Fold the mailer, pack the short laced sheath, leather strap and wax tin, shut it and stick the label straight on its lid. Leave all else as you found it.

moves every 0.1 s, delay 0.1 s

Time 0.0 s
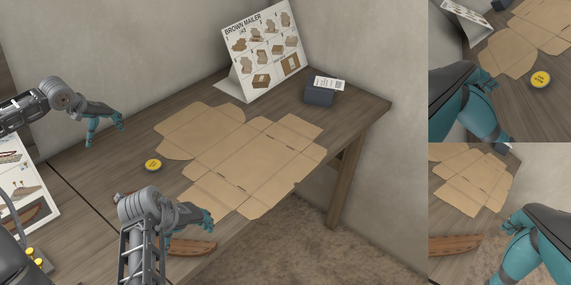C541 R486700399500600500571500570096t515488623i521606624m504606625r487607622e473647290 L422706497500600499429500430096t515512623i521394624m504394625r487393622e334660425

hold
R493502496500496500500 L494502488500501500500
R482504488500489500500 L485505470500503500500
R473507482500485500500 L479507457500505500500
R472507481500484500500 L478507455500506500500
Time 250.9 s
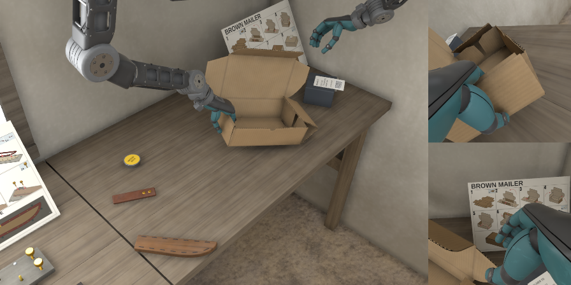C541 R595669576448581474453499588044t515518625i521576625m504576625r488577621e650558521 L513721525500600500405500470005t516462623i520443624m504442624r487442622e432623473

R500482500e500482499 L501480500r501503499e501479501
R500487501e499488499 L500487501e502481503
L500495501e501490503
L500499500
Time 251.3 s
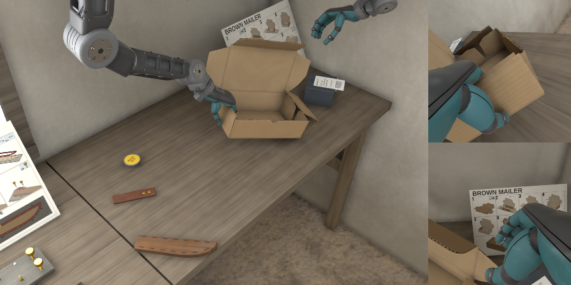C541 R595662576448581474454499589044t515518625i521576625m504576625r488577621e650551521 L513713525500600500405500470005t516462623i520443624m504442624r488442622e432614474

Lr500501500
hold
hold
R500500500 L500500500
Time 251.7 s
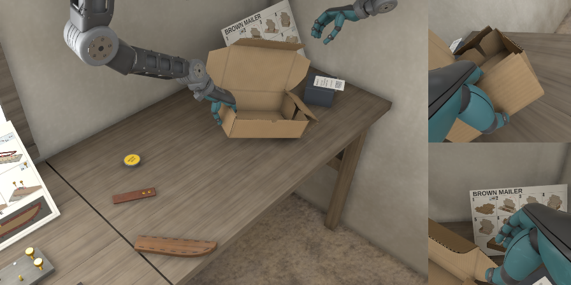C541 R595662576448581474453499588044t515518625i521576625m504576625r488577621e650551521 L513713525500600500405499470005t516463623i520443624m504442624r488442623e432614474

R500504500e500504500 L500504500e499504499
R500512500e500512500 L500511500501500499500e499512499
R500520500e500520499 L500519500e500519500
R500525500e499525499 L500525500e501521502
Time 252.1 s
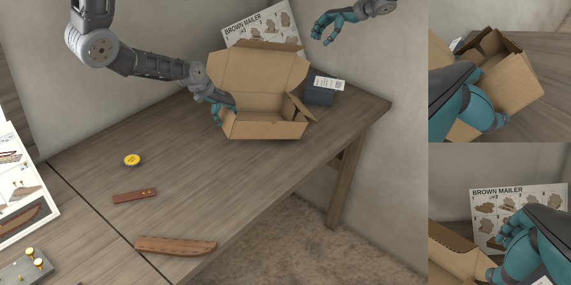C541 R595664576448581474453499588044t515518625i521576625m504576625r488577621e650553521 L513716525500600500405500470005t516463623i520443624m504442624r488442623e433616474

R500526500e499526499 L500525500e501521503
R500522500e500522499 L500521500e500520501
R500519500e500519500 L500519500e499520500
R500519500e500518500 L500519500e499520500
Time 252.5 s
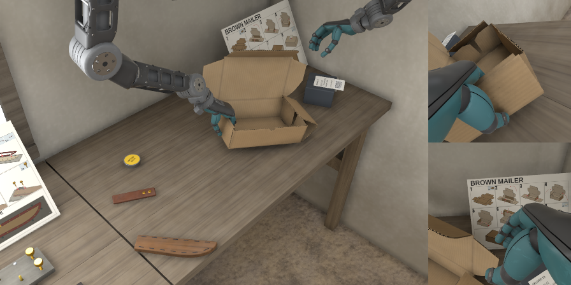C541 R595675576448581474453498588044t515518625i521576625m504576625r488577621e649564521 L513726525500600500405500470005t516462623i520443624m504442624r488442623e433625475

R500519500e500519500 L500519500e500520500
R500518500e500518500 L500519500e500520500
R500518500e501517500 L500518499e500520499
R500514500e501513501 L500513500m500502499r500504498e498519497
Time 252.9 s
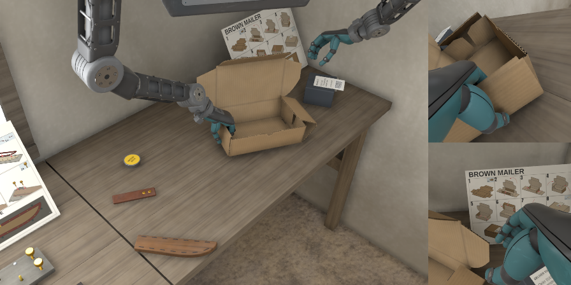C541 R595683576448581474453499588044t515518625i521576625m504576625r488577621e649572521 L513735525500600500405500470005t516463624i520443624m504443623r488443622e433634475

L500506500e498512497
Le500505500
Lr500501500
hold
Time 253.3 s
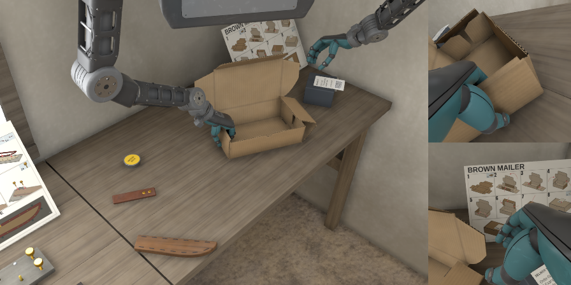C541 R595687576448581474454499589044t515518625i521576625m504576625r488577621e650575521 L514737525501600500405501470005t516464624i520444624m504444623r488444621e432639473

L499505499500500501500
R502501499501499501500t500495500i500504500m500505500r500504500
R511507489506492503500t500484500i500515500m500515500r500515500
R520514478513484505500m500514500
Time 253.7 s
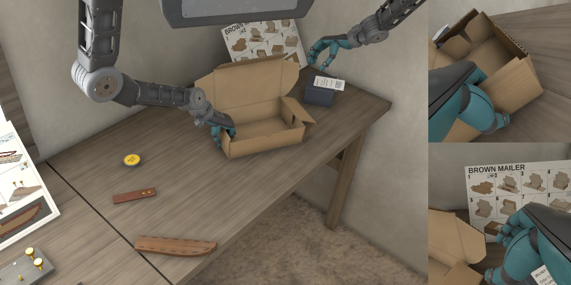C541 R596687575447581474452496587049t515515625i521579626m504580625r488580621e650576521 L514737525500600501405501470005t516464624i520444624m504444623r488444622e432639473

R522517473516480507500
R518517474516479508500
R511518476516478507500
R505518478516478507500
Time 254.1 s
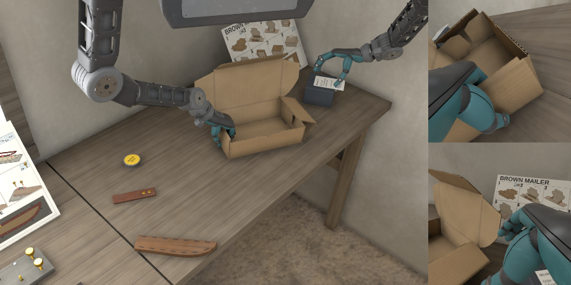C541 R604695564446581478430472566074t515502625i521591625m504591625r488592621e648586517 L514737525500600501405501470005t516464624i520444624m504444623r488444622e432639473

R499517481516479507500 Lt500486495
R494517483516479507500
R488518485516479507500
R483518488516478507500
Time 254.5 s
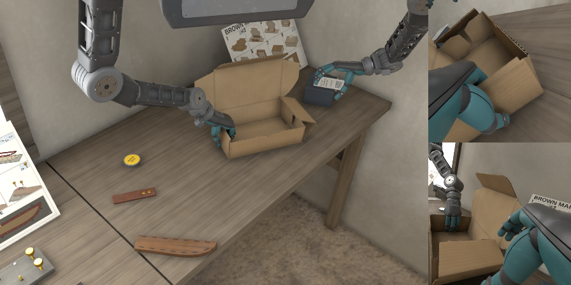C541 R603702556444581481418451531075t515502624i521591625m504591625r488592621e642600516 L514737525500600501405501470005t516464624i520444624m504444623r488444622e432639473

R477517490516478507500
R472517492516479507500r500499500
R470519494514482506500t500506500i500497500m500498500
R470520496511485504500t500502500i500499500m500499500
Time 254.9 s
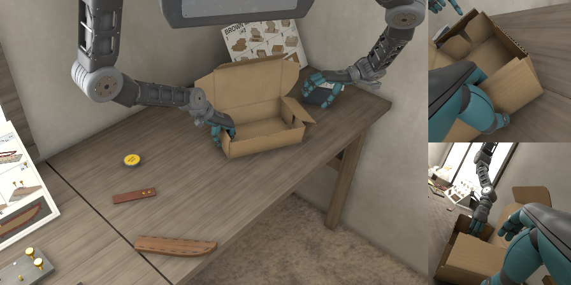C541 R592710552441579482421439491075t515502625i521591625m504591625r488591621e632612520 L514737525500600501405501470005t516464624i520444624m504444623r488444622e432639473

R477523497507491502500t500507500i500496500m500497500
R486525496503496500500t500504500i500496500m500495500r500495500
R488516495502499494500t500504500i500495500m500495500
R486504495503500488500t500501500i500499500m500499500r500495500
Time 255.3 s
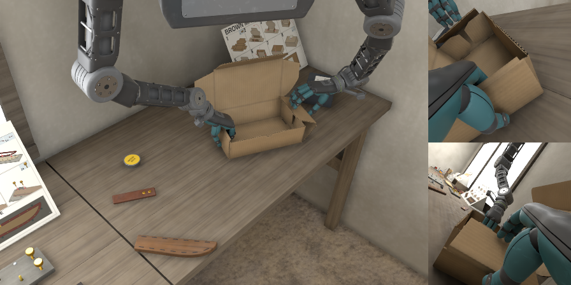C541 R583720550442579482424439476063t515508625i521586625m504587625r488588621e622621524 L514737525500600501405501470005t516463624i520444624m504444623r488444622e432639473

R486497494505500483500t500509500i500495500m500498500
R482497493506500481500t501517499i500491500m500496500
R482498493506501481500t501522497i500488499m500494499r500496500 Lt500485494m500501500r500500501
R483499494505501482500t501516497i500492499r500496500
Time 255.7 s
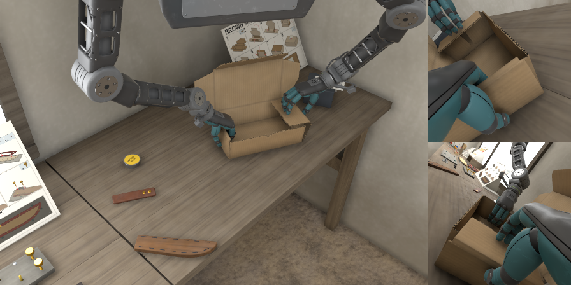C541 R576720548464593489411463472047t515519624i521579625m504583625r488585621e632612520 L514737525500600501405501470005t516464624i520445624m504444623r488444622e432639473

R487499495504500488500t501511498i500492499m500491500r500489500
R492500498502500497500t500503500i500496500m500493500r500489500 Lt501485495i501507498m500500501r500502498
R494502498499500503500t500501500i500500501m500496500
R495503498498500505500t500501500
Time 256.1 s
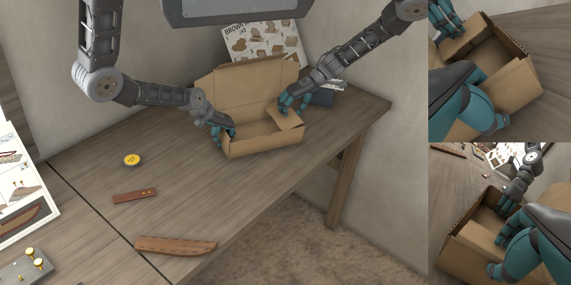C541 R573720547478597494407477471034t516523624i521570625m504574625r488573621e637606520 L514737525500600501405501470005t516464623i520445624m504443624r488445622e432639473

R495504498499500502500t500501499i500503500m500502500r499500500 L499505499
R494505497501500496500t499498500i500505500m500504501r500505500 Li499508497
R494506498503500492500t499494500i500508500m500506501r500509500
R496506498503500491500t500494500i500508500m500506500r500509500 Lm500501499r500500501
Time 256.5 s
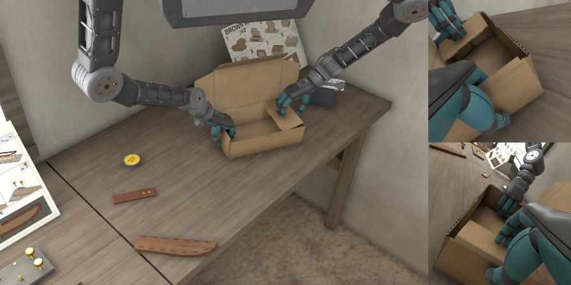C541 R572721547480598494407479471045t515516624i521575625m504577625r487575621e636607520 L514737525500600500405501470005t516464624i520445624m504443624r488445621e432639473

R497505499502500493500t500496500m500504500r500506500
Rt500497500 Lt500484494m500499500r500501500
R501501500m500501500
Lm500501500
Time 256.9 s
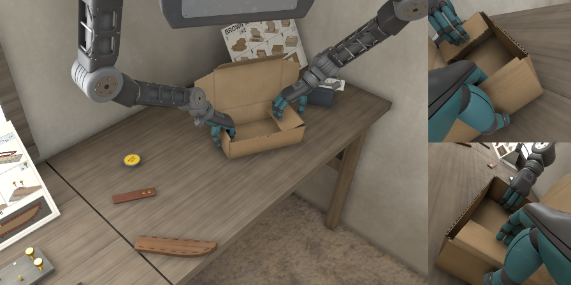C541 R571723546488599497405488471057t515510624i521582625m504582625r487582621e636606522 L514737525500600500405501470005t516464623i520445624m504443624r487444622e432639473

hold
R501502500500500498500t501507500i500497500m500499500r500495500
R502505500501500495500t501510500i500496500m500498500
R502507500502500493500i500496500
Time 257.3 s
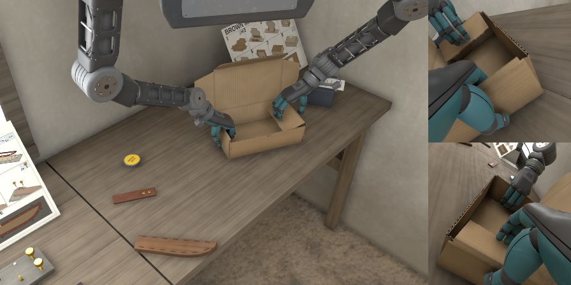C541 R571724546490599497405490471055t515512624i521580625m504582625r487580621e636606522 L514737525501600500405501470005t515464623i520445624m504443624r487444622e432639473

R502508500503500492500t500508500i500495500m500497500r500497500
R501508501503500493500t500507500i500494500m500496500r500497500
R501507501502500494500t500508499i500493499m500495500r500496500
R501507501501500495500t500509498i500493499m500495499r500496500
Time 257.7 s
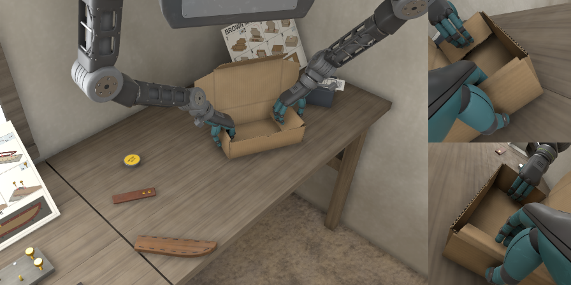C541 R573727547501600501404501471043t515519624i521575625m504578625r488575621e635606524 L514737525500600500405501470005t515464623i520445624m504443624r487444622e432639473

R501508500501500496500t500511498i500494499m500495499r500496500
R500508500501500496500t500511498i500493499m500495499r500496500
R500508500502500495500t501510498i500493499m500496500
R500508500502500494500t501512498i500494499m500496500r500497500 Lt500484494m500499500
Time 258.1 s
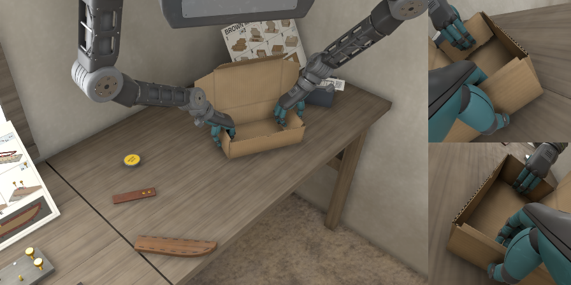C541 R573730547508600502405508471030t515526623i521568624m504572624r488570621e634607526 L514737525500600500405501470005t515464623i520445624m504443624r487444622e432639473

R500508499502500494500t501512498i500495500m500496500r500497500
R500507500501500496500t501513497i500495499m500496499r500497500 Lm500501499r500500501
R499505499t501514496i500494499m500496499r500497500
R499503499500500499500t501515496i500494499m500496500r500497500
